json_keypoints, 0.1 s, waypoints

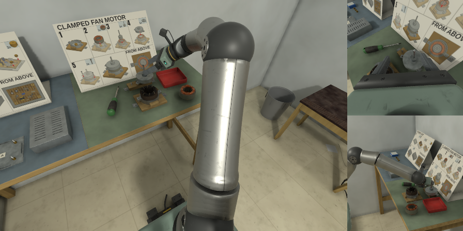R 658 -122 117, 50 66 -55, 80 -60 0, 86. Base. Camera 2 112 540, 59 -33 -74, -48 -88 0
{"arm": {"points": [597.5, -201.8, 183.6, 615.8, -90.1, 117.4, 700.0, -154.0, 117.3]}, "base": [0.0, 0.0, 0.000]}

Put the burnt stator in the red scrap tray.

{"arm": {"points": [511.0, -173.8, 180.8, 545.8, -63.3, 113.8, 624.8, -151.4, 114.0]}, "base": [0.3, -0.1, 0.000]}
